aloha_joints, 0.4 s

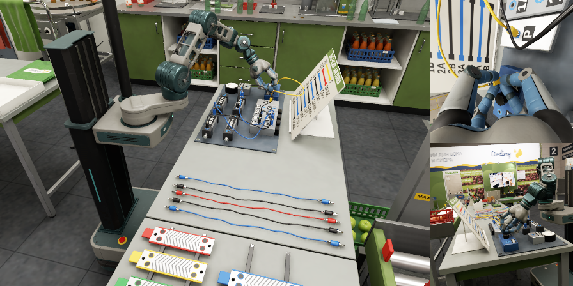R joints -29 -33 41 89 51 30 -109, 623 359 925, 64 -24 -74, -49 61 -62, 10, tips 0 -20 156, 9 0 151, 0 9 151, -18 0 156. Torso joints 567. Base. Camera 571 -1043 1584, -14 80 -59, 99 17 -1
[-0.500, -0.572, 0.710, 1.553, 0.890, 0.529, -1.904, 0.06, 0.000, -0.020, 0.156, 0.009, 0.000, 0.151, 0.000, 0.009, 0.151, -0.018, 0.000, 0.156, 0.567, 0.000, 0.000, 0.000]

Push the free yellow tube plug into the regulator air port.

[-0.496, -0.574, 0.706, 1.561, 0.886, 0.528, -1.902, 0.00, 0.002, -0.004, 0.148, -0.004, 0.000, 0.143, 0.000, -0.003, 0.143, 0.000, -0.008, 0.146, 0.567, 0.000, 0.000, 0.000]
